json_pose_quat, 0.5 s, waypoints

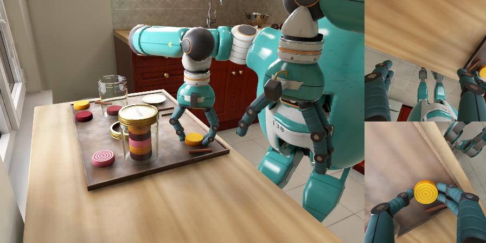R 414 -147 25, 0 0 -100, -57 82 0, 42, tips 0 -29 145, 12 30 146, -12 30 146. L 462 92 130, 0 0 -100, 0 -100 0, 126, tips 0 75 145, 12 -74 147, -12 -74 147. Base. Camera 857 243 363, -64 -63 -45, -71 71 2
{"right": {"position": [0.414, -0.147, 0.025], "rotation": [0.001, -0.296, 0.955, -0.001], "gripper": 0.042, "thumb": [0.000, -0.029, 0.145], "index": [0.012, 0.030, 0.146], "middle": [-0.012, 0.030, 0.146]}, "left": {"position": [0.462, 0.092, 0.130], "rotation": [0.000, 1.000, 0.000, 0.000], "gripper": 0.126, "thumb": [0.000, 0.075, 0.145], "index": [0.012, -0.074, 0.147], "middle": [-0.012, -0.074, 0.147]}, "base": [0.000, 0.000, 0.000]}

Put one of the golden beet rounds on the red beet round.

{"right": {"position": [0.415, -0.147, 0.027], "gripper": 0.023, "thumb": [0.000, -0.010, 0.139], "index": [0.012, 0.013, 0.142], "middle": [-0.012, 0.014, 0.142]}, "left": {"position": [0.462, 0.091, 0.130]}}
